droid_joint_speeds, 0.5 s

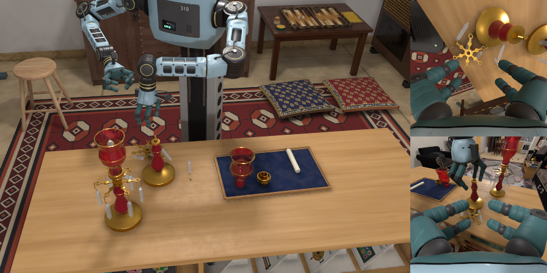R joints -3 71 -32 134 -134 6 -86, 422 -102 259, 60 76 -26, 79 -61 4, 26, tips 19 -21 109, 19 21 109, -19 21 109, -19 -21 109. L joints 75 25 -81 90 -108 89 72, 509 63 211, 10 -2 -99, 98 15 10, 61, tips 19 39 122, 19 -39 122, -19 -38 122, -19 38 122. Torso joints 733. Base. Camera 1551 765 1118, -71 -32 -62, -41 91 1

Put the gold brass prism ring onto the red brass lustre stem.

[0.00, 0.00, 0.00, 0.00, 0.00, 0.00, 0.00, 0.76, 0.000, 0.000, 0.000, 0.000, 0.000, 0.000, 0.000, 0.000, 0.000, 0.000, 0.000, 0.000, -0.28, -0.05, -0.13, 0.04, -0.37, -0.29, 0.62, 0.45, 0.000, 0.000, 0.000, 0.000, 0.000, 0.000, 0.000, 0.000, 0.000, 0.000, 0.000, 0.000, 0.000, 0.000, 0.000, 0.000]
